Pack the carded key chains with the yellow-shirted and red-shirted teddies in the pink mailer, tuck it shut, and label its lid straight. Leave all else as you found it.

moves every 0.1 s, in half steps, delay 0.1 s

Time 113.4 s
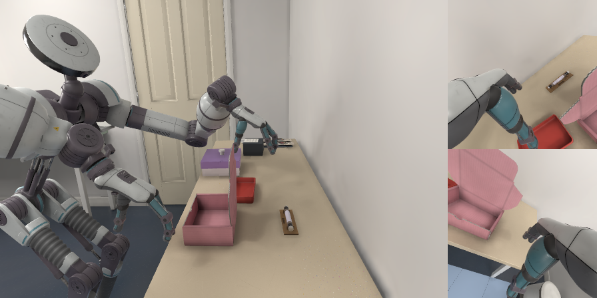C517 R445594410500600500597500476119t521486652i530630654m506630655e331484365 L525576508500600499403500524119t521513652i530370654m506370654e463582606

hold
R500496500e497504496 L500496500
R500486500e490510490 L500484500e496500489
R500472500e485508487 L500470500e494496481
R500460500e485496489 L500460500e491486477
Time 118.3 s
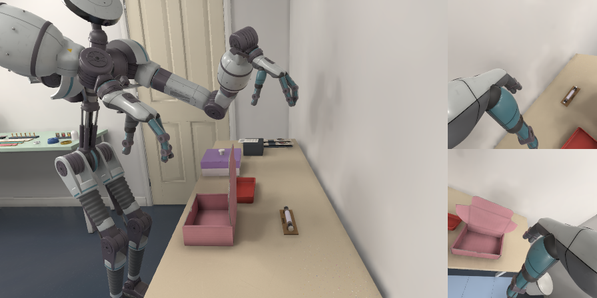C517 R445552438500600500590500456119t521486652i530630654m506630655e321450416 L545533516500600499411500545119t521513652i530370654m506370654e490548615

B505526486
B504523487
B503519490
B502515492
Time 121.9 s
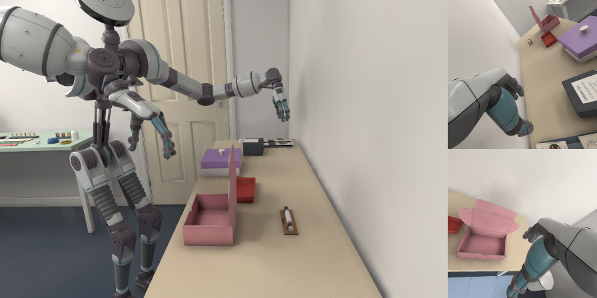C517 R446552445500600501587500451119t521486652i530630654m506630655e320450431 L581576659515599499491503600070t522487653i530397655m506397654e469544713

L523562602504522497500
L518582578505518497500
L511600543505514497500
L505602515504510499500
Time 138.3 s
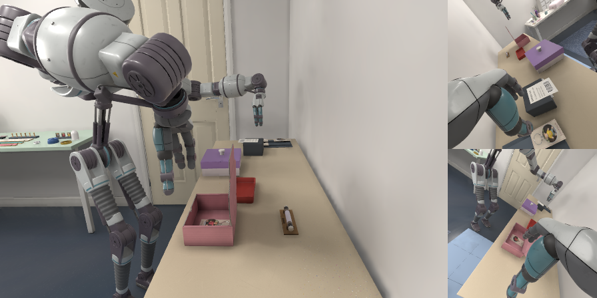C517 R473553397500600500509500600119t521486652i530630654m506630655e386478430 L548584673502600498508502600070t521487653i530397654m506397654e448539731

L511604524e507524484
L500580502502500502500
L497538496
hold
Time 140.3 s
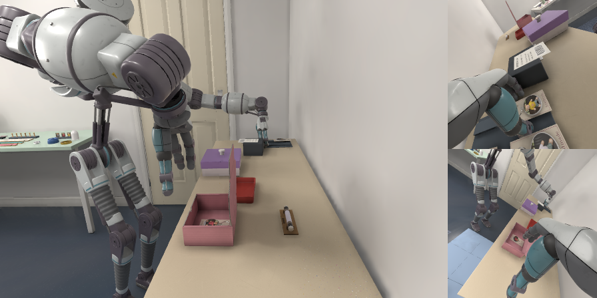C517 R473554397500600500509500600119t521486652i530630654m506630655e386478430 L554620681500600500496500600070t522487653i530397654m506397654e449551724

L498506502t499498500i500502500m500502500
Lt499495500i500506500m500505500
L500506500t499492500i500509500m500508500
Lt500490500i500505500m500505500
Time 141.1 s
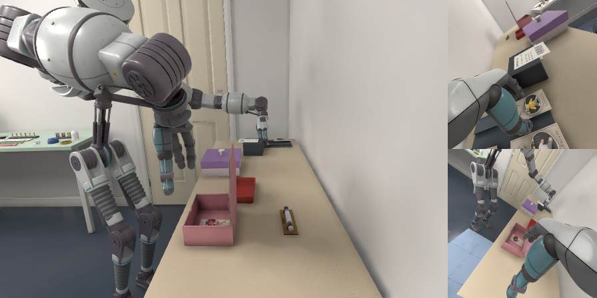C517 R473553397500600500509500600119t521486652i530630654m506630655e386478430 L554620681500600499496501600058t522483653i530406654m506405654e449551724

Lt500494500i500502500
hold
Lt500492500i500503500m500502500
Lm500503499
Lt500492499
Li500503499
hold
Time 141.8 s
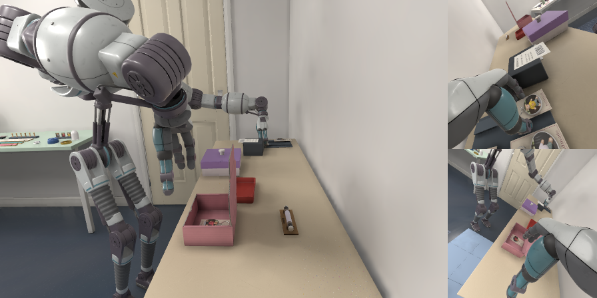C517 R473553397500600500509500600119t521486652i530630654m506630655e386478430 L554620681500600499496501600056t522483653i530408655m506406654e449551724

hold
L500502498
L500496498
L500488500
L500478500
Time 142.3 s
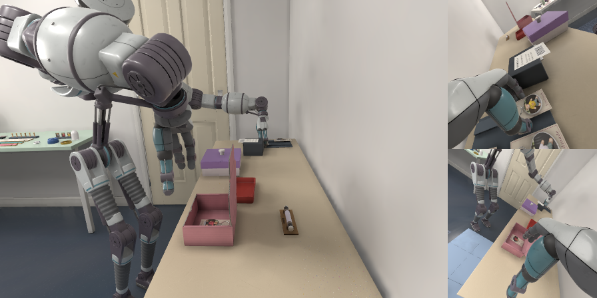C517 R473553397500600500509500600119t521486652i530630654m506630655e386478430 L554619681500600499496501600055t522482653i530408654m506406654e449551724

L498470500
L498468500
L500476500
hold
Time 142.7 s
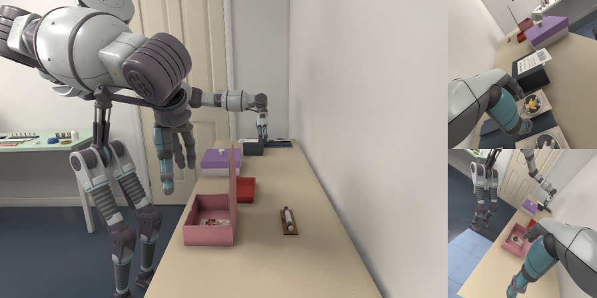C517 R473553397500600500509500600119t521486652i530630654m506630655e386478430 L554613681500600498496502600055t522482653i530408654m506406654e448550725

hold
hold
Rt500502501i500499501m500498500 L500448500e501472516
Rt500505501i500495501m500495500 L500396498e502452528
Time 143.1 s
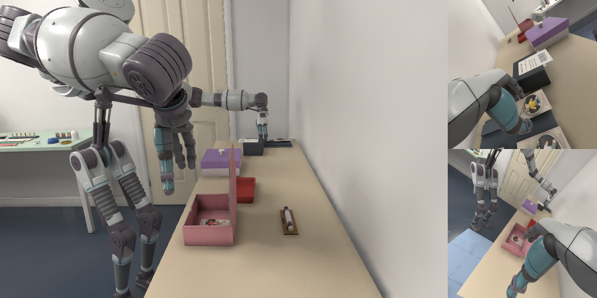C517 R473553397500600500509500600119t521486652i530630654m506630655e386478430 L554613681500600498496502600055t522482653i530408654m506406654e448549726

Rt500508501i500492501m500492500 L495366487e500444531
Rt500509501i500491500m500490500 L483384469
Rt500510500i500495498m500489500 L473410436500500498500
Rt500511500i500497498m500489500 L458446406500502498500
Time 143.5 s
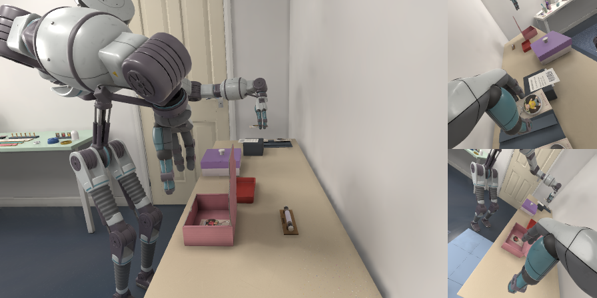C517 R473553397500600500509500600103t522496653i530618657m506621654e386478430 L552588677501600498496502600055t522482653i530408654m506406654e448540731

Rt500511500i500496499m500489500 L451476388
Rt500511500i500493500m500489500 L449492382500502498500e495510497
Rt500511500i500490500m500489500 L447502380497502496500e497510496
Rt500511500i500489500m500489500 L447502378497502496500e503512493
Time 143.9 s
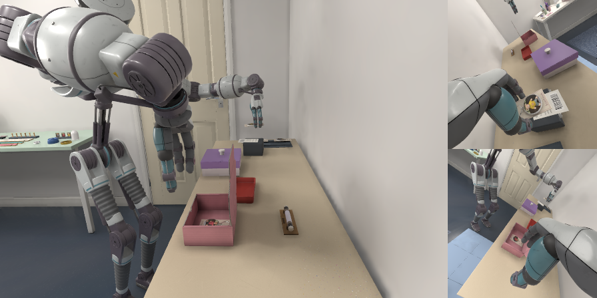C517 R473553397500600500509500600079t522509653i530611655m506607654e386478430 L542583654503600499497501600055t522482653i530408654m506406654e446540731

Rt500510500i500489500m500489500 L447504378497502496500
Rt500509500i500489500m500488500 L447502378497502496500
Rt500509500i500489500m500488500 L447504380497502496500
Rt500509500i500489500m500490500 L447502378497502496500
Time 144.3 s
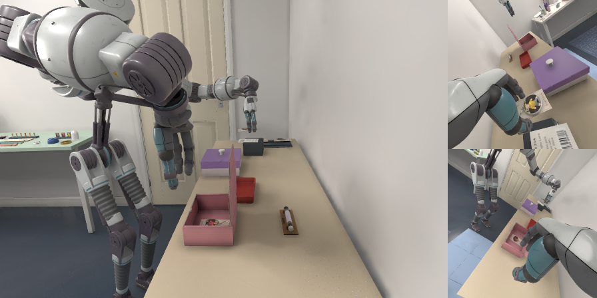C517 R473553397500600500509500600053t522521653i530597655m506593655e386478429 L532583629506600499499501600055t522482653i530408654m506406654e449542730

Rt500509500i500489500m500495500 L449502378497502496500
Rt500502500i500495500m500497500 L449502378499504496500
Rt500503500i500495500 L449504378499504496500e537552441
Rm500498500 L447502378497502496500e533564432
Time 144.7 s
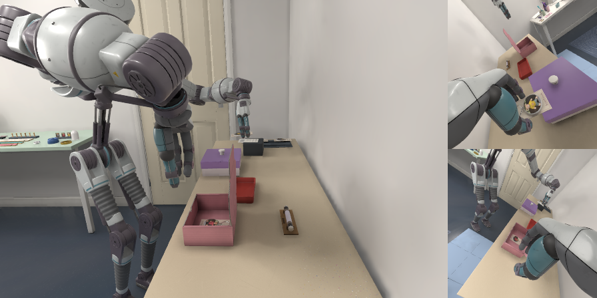C517 R473553397500600500509500600036t522529653i530586655m506585655e386478430 L521584605508600500501500600055t522482653i530408654m506406654e456546723

Rt500510498i500493499m500496499 L447502378497502496500e533570422
Rt500502500i500499500m499500500 L447502380497502496500e533570414
Ri500501500m500501500 L449500378497502495500
L449502378499502496500
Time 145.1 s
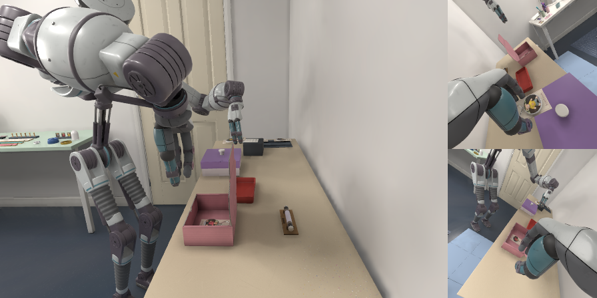C517 R473553397500600500509500600027t522535653i530581654m506582654e386478430 L512584583510599499502501600055t522482653i530408654m506406654e464559707

L447502380499502496500
L447502380499502496500
L447502380499502496500
L449500380499502496500e514550377
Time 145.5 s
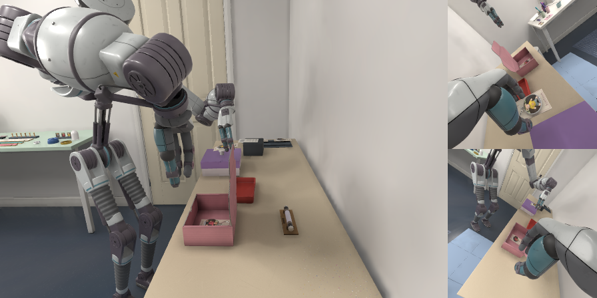C517 R473553397500600500509500600032t521532653i530584655m506584654e386478430 L500585555513599499503501600055t522482653i530408654m506406654e471571685

L451500379499502496500e509546376
L454502377499502496500
L464504375499502496500
L474502373497504495500
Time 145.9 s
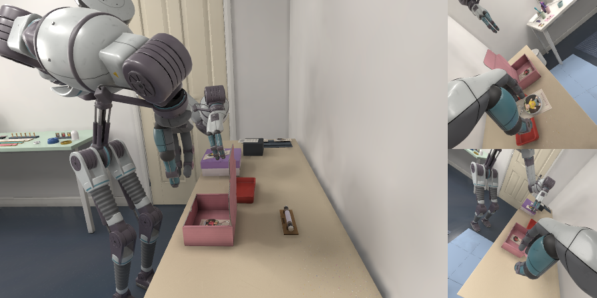C517 R473554397500600500509500600032t521532653i530584655m506584654e386478430 L491585529516599499504500600055t522482653i530408654m506406654e474580659

L484504373
L492506373499502496500
L498504370499502496500
L498504370499502494500
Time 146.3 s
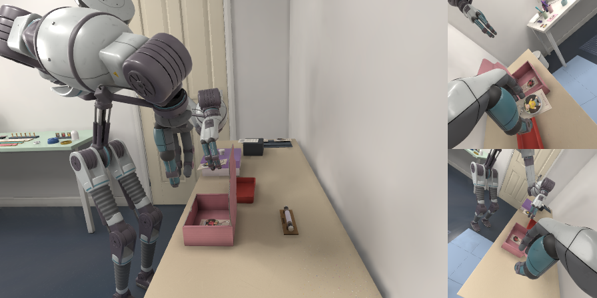C517 R473553397500600500509500600032t521532653i530584655m506584654e386478430 L488586503518598499506500600055t522482653i530408654m506406654e476582633

L498508370
L499510374497502496500
L502516381497502496500
L507526393497502495500
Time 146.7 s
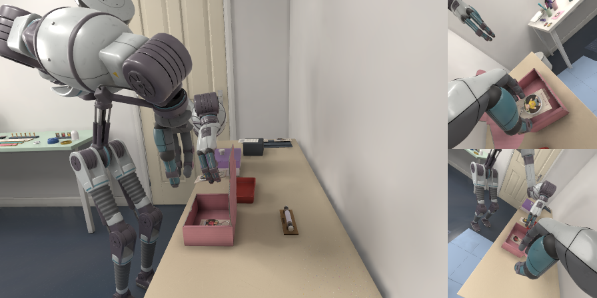C517 R473553397500600500509500600032t521532653i530584655m506584654e386478430 L488587476520598499507500600055t522482653i530408654m506406654e476579608

L509546412
L511556434
L509544465498502498500
hold
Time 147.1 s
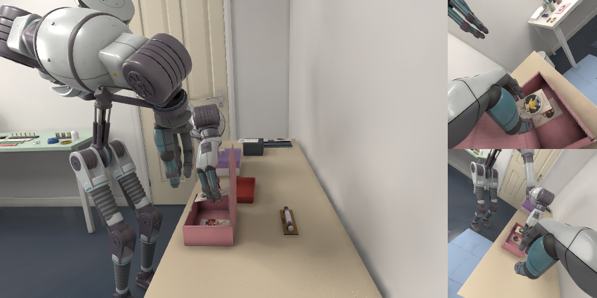C517 R473554397500600500509500600032t521532653i530584655m506584654e386478430 L489596459522598499508500600055t522482653i530408654m506406654e472576593

hold
hold
hold
hold
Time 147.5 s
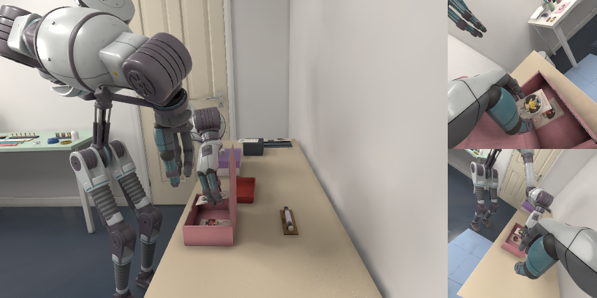C517 R473553398500600500509500600032t521532653i530584655m506584654e386478430 L490597459523597498509500600055t522482653i530408654m506406654e472576593

R500502498
hold
hold
hold
L500524502
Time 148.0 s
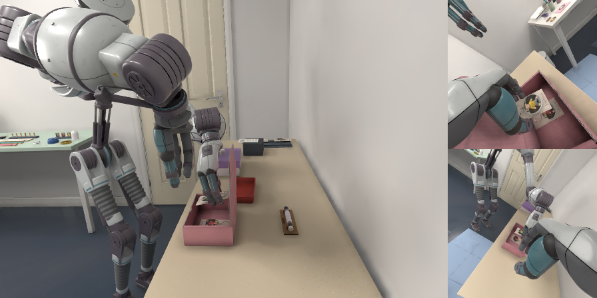C517 R473554397500600500509500600032t521532653i530584655m506584654e386478430 L490597459523597497509501600055t522482653i530408654m506406654e472577593

L500548502
L498564502
L500560502
L500556502
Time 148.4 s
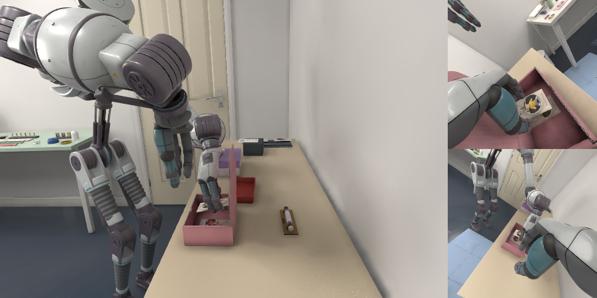C517 R473554397500600500509500600032t521532653i530584655m506584654e386478430 L490605459523597498509500600055t522482653i530408654m506406654e470579595

L500550502
L500538500500500500500
L500526500
L500514498
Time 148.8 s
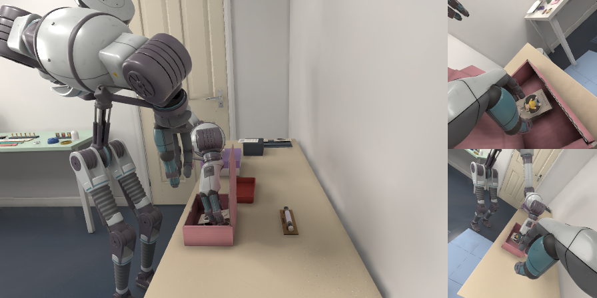C517 R473554397500600500509500600032t521532653i530584655m506584654e386478430 L490615459523597498509500600055t522482653i530408654m506406654e467582596

L500506500t499495500
Lt500498500i500501500m500501500
Lt500501500i500499500m500499500
hold
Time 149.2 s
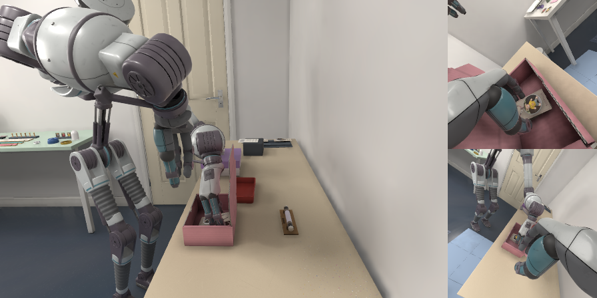C517 R473554397500600500509500600032t521532653i530584655m506584654e386478430 L490617459523597498509500600055t521482653i530408654m506406654e467582596

Lt500501500i500499500m500499500
Lt500501500i500499500m500499500
Lt500503500i500497500m500497500
Lt500506500i500492500m500493500
